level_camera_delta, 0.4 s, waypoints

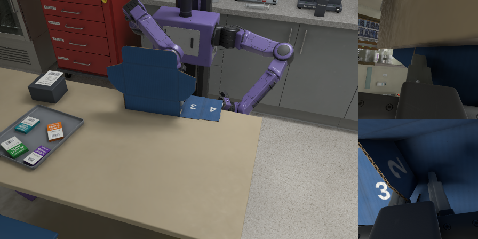R -8 846 1118, 9 95 -29, -96 16 23, 31. L 109 890 1155, -92 -32 -23, 34 -94 -8, 0. Base. Camera 1716, 0 64 76, 100 0 0

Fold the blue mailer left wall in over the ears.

R497505500500500500501 L496454500489500453501 B500500500
